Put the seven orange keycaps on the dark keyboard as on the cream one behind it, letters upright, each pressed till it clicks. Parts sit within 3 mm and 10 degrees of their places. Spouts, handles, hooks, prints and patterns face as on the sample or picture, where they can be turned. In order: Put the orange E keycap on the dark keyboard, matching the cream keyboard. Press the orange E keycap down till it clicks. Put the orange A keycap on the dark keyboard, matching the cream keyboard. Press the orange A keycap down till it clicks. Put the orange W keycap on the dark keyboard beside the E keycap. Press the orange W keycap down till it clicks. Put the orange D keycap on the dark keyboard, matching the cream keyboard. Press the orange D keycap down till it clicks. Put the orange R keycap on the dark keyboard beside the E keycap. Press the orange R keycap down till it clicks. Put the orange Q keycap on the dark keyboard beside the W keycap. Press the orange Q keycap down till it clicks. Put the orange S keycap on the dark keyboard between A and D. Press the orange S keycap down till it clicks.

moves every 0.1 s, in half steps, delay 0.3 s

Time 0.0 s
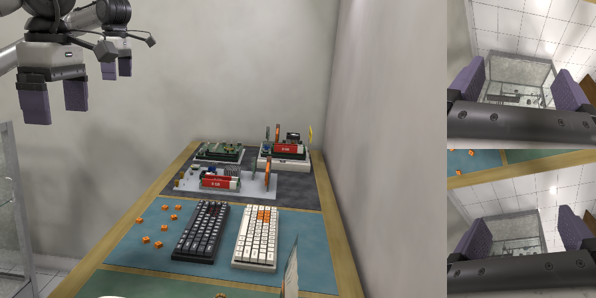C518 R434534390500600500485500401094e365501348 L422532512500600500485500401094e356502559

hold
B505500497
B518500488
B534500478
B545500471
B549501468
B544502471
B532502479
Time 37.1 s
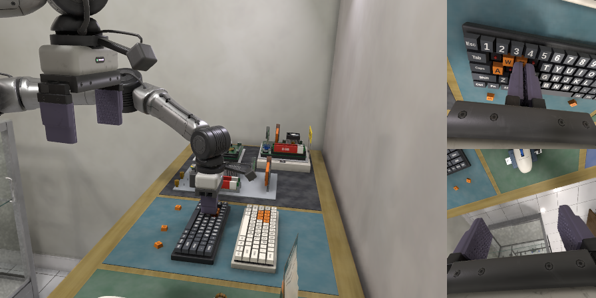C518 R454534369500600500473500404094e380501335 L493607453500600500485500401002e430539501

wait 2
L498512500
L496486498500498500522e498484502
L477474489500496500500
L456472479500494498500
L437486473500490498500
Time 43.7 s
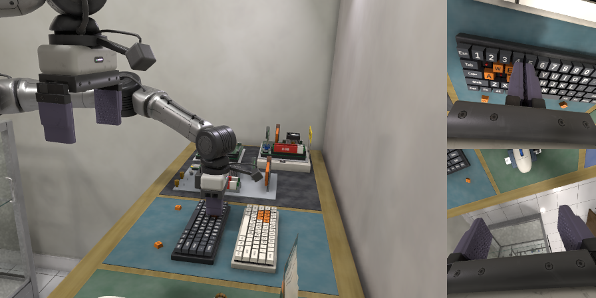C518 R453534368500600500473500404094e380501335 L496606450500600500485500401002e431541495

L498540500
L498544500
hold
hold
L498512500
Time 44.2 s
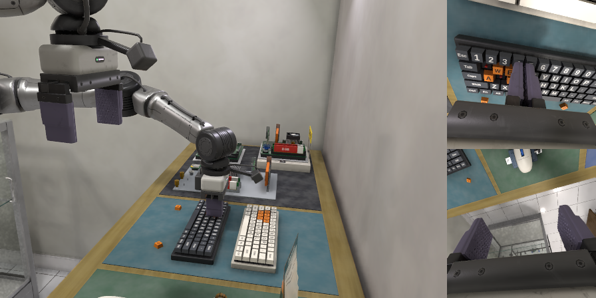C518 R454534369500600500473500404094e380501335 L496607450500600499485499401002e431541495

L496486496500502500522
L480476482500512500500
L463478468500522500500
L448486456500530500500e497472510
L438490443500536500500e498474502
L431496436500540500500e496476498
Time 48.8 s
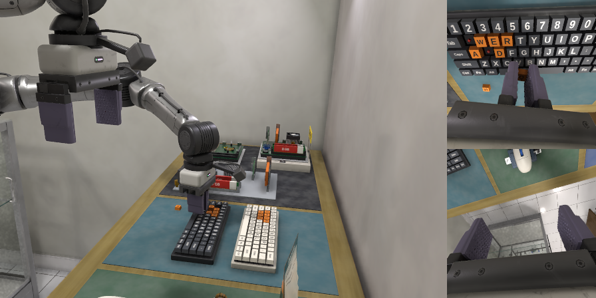C518 R453534369500600500473500404094e380501335 L489603451500600499469499405013e429536503

L525506531500486498500
L512502515
L505502507500498500500
hold
hold
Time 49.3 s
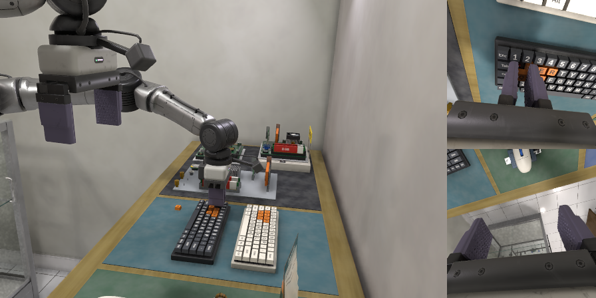C518 R453534368500600500473500404094e380501336 L498605461500600500485500401013e430539502

L500506498
L502510500
L502512500
L500512500500500500510
L500508500500500500507
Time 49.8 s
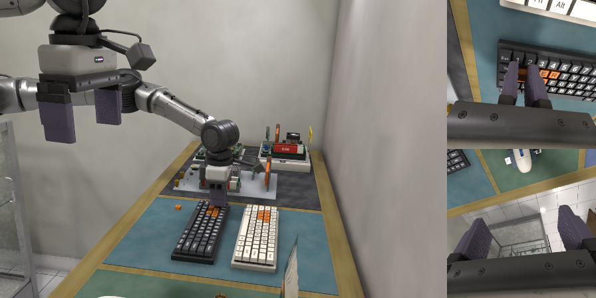C518 R453534368500600500473500404094e380501336 L498606462500600500485500401013e430540502

L500502500
hold
hold
hold
hold
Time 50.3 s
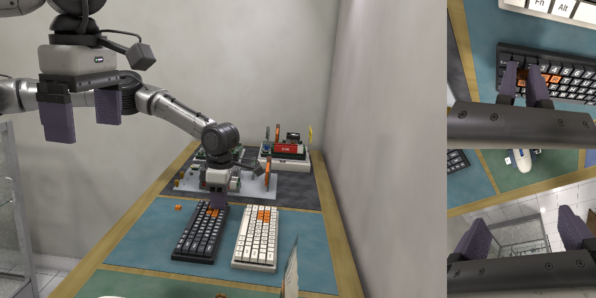C518 R453534368500600500473500404094e380501336 L498607461500600500485500401021e430541501

hold
L498496500500500500490
L496492500500500500486
L498492502
hold
L500508500
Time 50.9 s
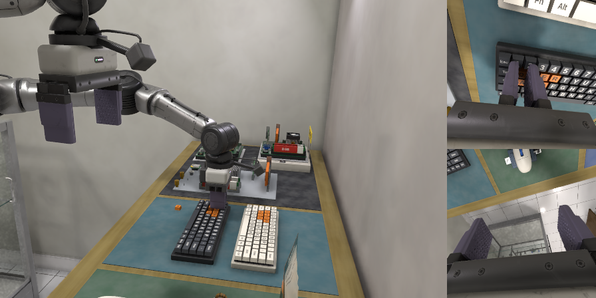C518 R453534369500600500473500404094e380501336 L498606462500600500485500401003e430540502

L500518500
L500530500
L500540500
L498544500
hold
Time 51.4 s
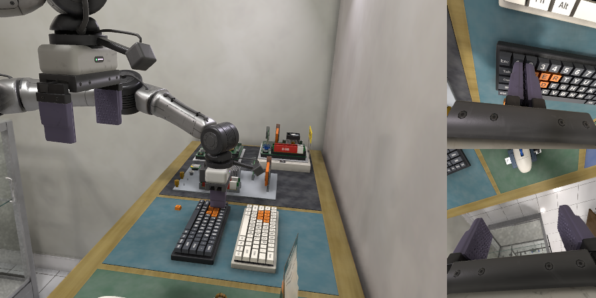C518 R453534369500600500473500404094e380501336 L498607462500600499485499401002e430541502

hold
hold
L498512500
L496486502500500500522
L475474505500502500500e493470529
L454472513500504500500e484458555
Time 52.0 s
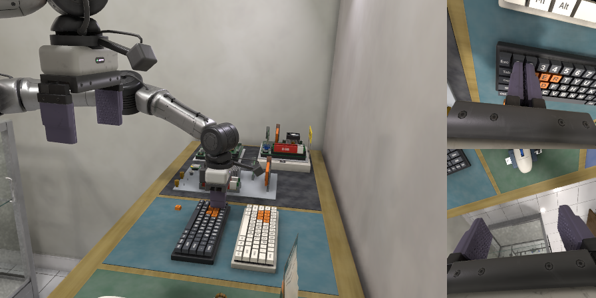C518 R454534369500600500473500404094e380501335 L498607462500600500485500401002e430541502

L435486521500506500500e478466572
L421496522500508500500e474470576
L415504519500508500500
L424514518500508500500
L442522516498506502500
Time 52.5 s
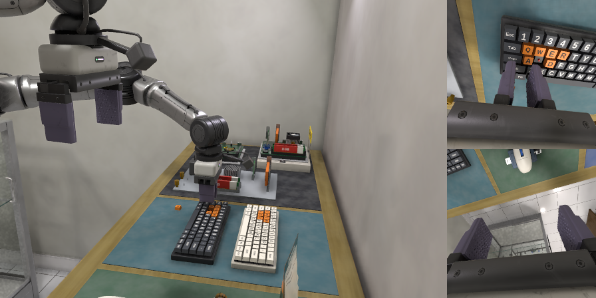C518 R454534369500600500473500404094e380501335 L487603465500600500481500402024e426533516

L463524510500504502500
L481516504
L494504501500502500500
L500500500
hold
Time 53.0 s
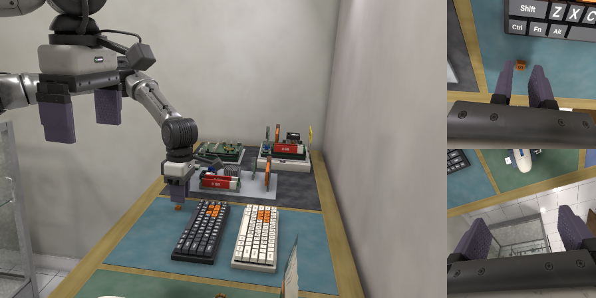C518 R453534369500600500473500404094e380501335 L471607469500600500476500403024e421533527

L500504500
L500518500
L500532502
L500532500500502500500
L500522500
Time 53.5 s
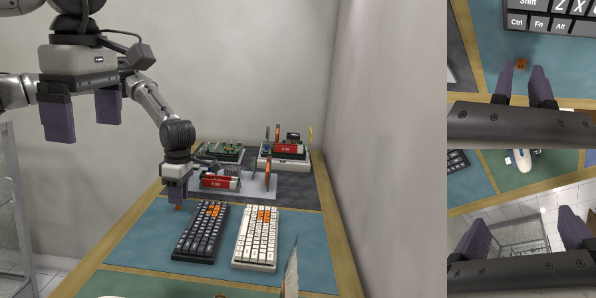C518 R453534368500600500473500404094e380501335 L471608469500600500475500403024e421534527

L500510500
hold
L500500500500500500485
hold
hold
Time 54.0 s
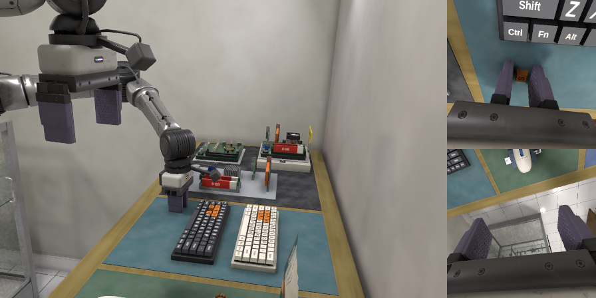C518 R453534368500600500473500404094e380501335 L471614469500600500474500403024e422536526

hold
hold
hold
L498506500500500500494
Le500496498
hold
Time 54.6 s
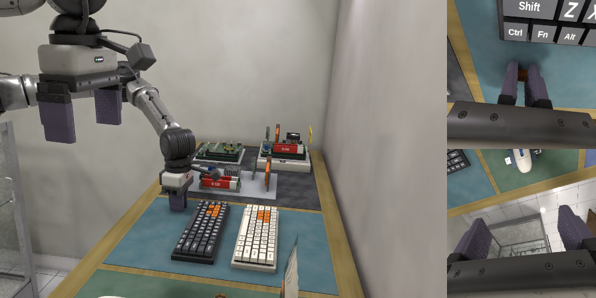C518 R453534369500600500473500404094e380501335 L471613469500600500474500403014e422536526

hold
L502496498500518500500
L504484496500540500500
L513468493500556500500
L523460490500564500500e503486488
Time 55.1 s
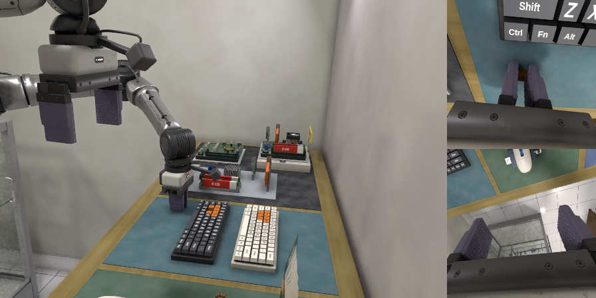C518 R453534368500600500473500404094e380501335 L471613469500600500473500404013e422535526

L534462484500574500500e511488473
L545468475500580500500e516498462
L554482470500582500500e522510450
L556496470500582500500e522518444
L553502474500578498500e520520446
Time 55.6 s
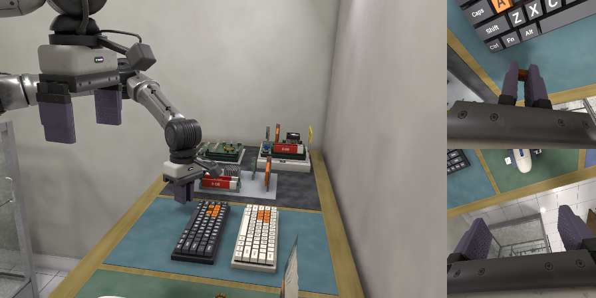C518 R453534369500600500473500404094e380501336 L477605466500600500423500436013e424534521

L547506477500570498500e518522448
L536506482500556498500e513516457
L524508486500542500500
L513504493500524500500
hold
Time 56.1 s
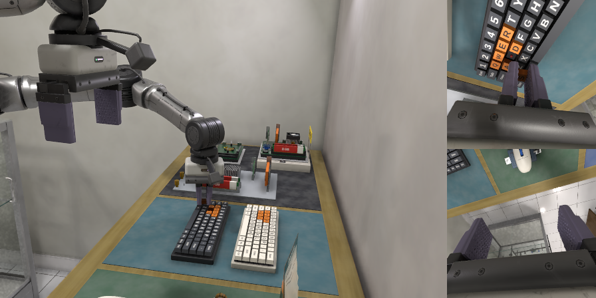C518 R453534368500600500473500404094e380501335 L491604458500600500400500500013e429539507

hold
hold
L500506498
L500512496
L500512498
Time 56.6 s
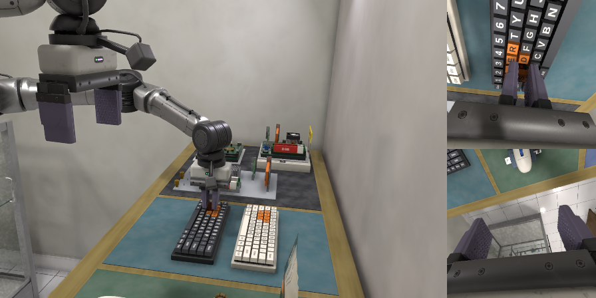C518 R453534368500600500473500404094e380501336 L493605457500600500401500515013e429540505

L500510500500502500510
L500506500500502500507
hold
hold
hold
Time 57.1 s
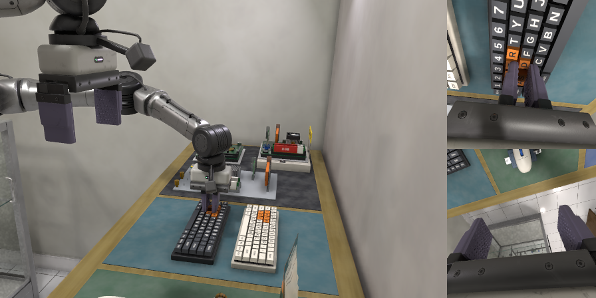C518 R453534369500600500473500404094e380501335 L493607457500600500401500516013e430541504

hold
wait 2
L500496502500500500490
L502492502500500500487
L502492502
L500496500
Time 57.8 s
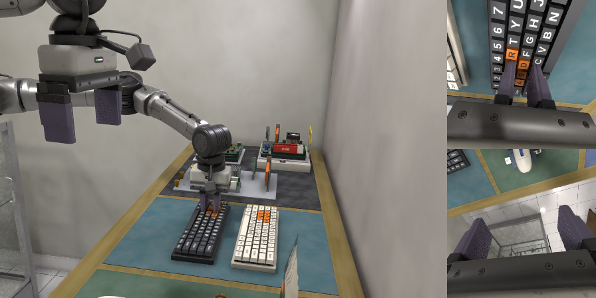C518 R453534368500600500473500404094e380501335 L493607457500600500401500516020e429541504

hold
hold
hold
L500502500
L500510500
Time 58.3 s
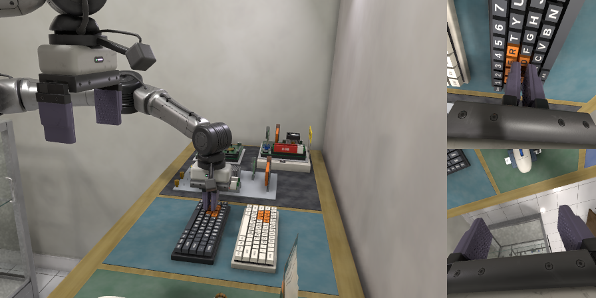C518 R453534368500600500473500404094e380501335 L493606457500600500401500516004e429541504

L500518500
L500528500
L498540500
L498542500
L498542500
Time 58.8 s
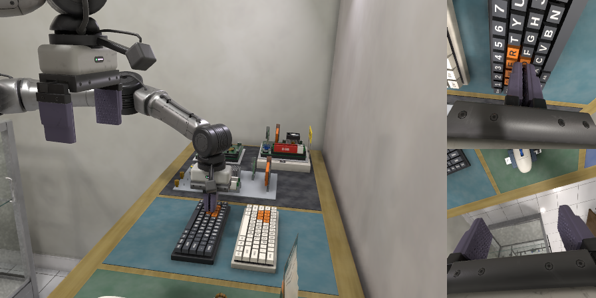C518 R453534369500600500473500404094e380501336 L493607457500600499401500516004e429541504

hold
hold
L498512500
L498482500500500498540e500484504
L500458502500500498540e497470506
L505440509500500500540e495466508
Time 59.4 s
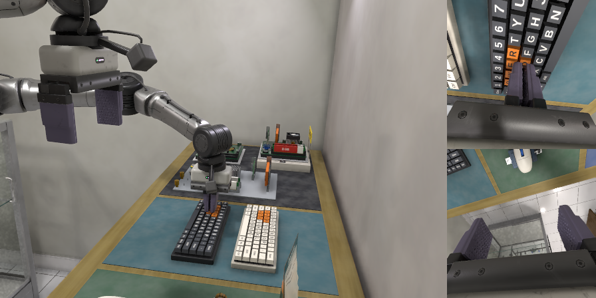C518 R454534369500600500473500404094e380501335 L493607457499600500401499516004e430542504

L510434515498500500540e497472510
L512432519498500500540e495468510
L512446521500500500540
L510462519500500500540
L507480511500500500540
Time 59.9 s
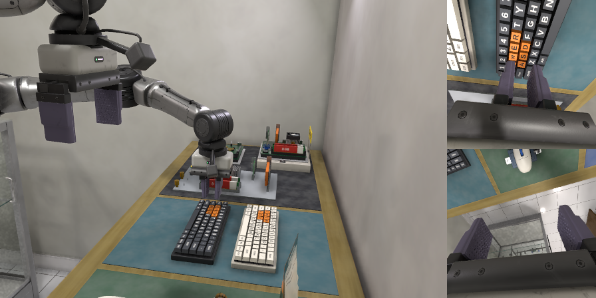C518 R453533369500600500473500404094e380501335 L495594459500600500401500516030e429534506

L502494504500500500540
L500500500500500500533
hold
hold
hold
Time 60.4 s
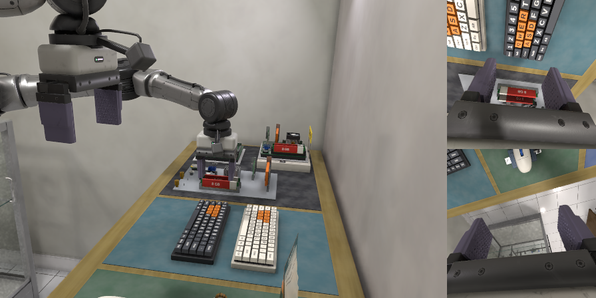C518 R453534368500600500473500404094e380501336 L496587462500600500401500516075e428532507

hold
hold
hold
hold
hold
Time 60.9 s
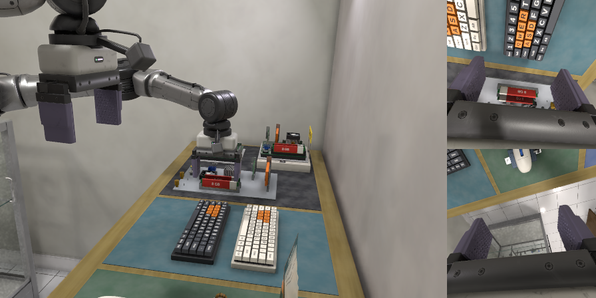C518 R453534368500600500473500404094e380501336 L496587462500600500401500516094e428532507

hold
hold
hold
hold
hold
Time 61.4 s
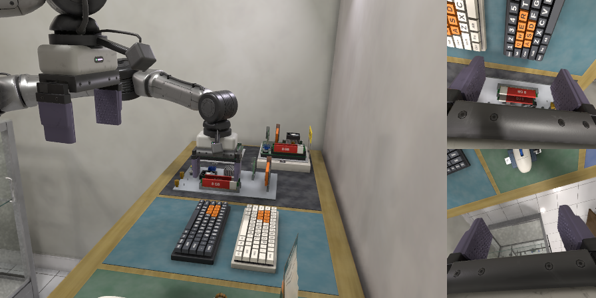C518 R453534368500600500473500404094e380501336 L496587462500600500401500516094e428532507

done
